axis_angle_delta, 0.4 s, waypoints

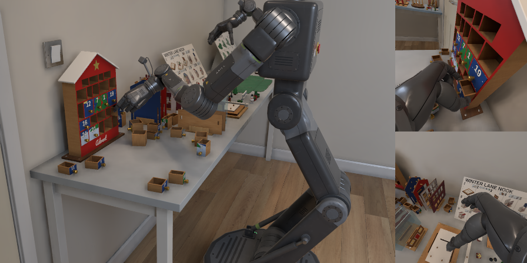R 383 -461 337, 0 50 -86, 100 0 0, 96, tips 15 -12 123, 21 106 124, 4 106 125, -13 107 122, -28 104 102. L 601 147 134, 73 -1 -69, 0 -100 2, 25, tips 16 -19 124, 15 -71 125, 6 -45 62, -10 -43 56, -22 -42 51. Base. Camera -179 1388 587, 32 -88 -35, -94 -35 3

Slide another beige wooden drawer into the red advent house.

right position: 0.0 0.0 0.0; rotation: -0.09 -0.97 0.22 0.1
left position: 1.1 0.0 0.0; rotation: 0.19 -0.97 -0.13 0.1; gripper: 1.1; thumb: 0.0 -0.6 -0.1; index: 0.0 0.6 -0.1; middle: 0.0 0.1 0.1; ring: 0.0 0.0 0.0; little: 0.1 0.1 0.1
base: 0.0 0.0 0.0
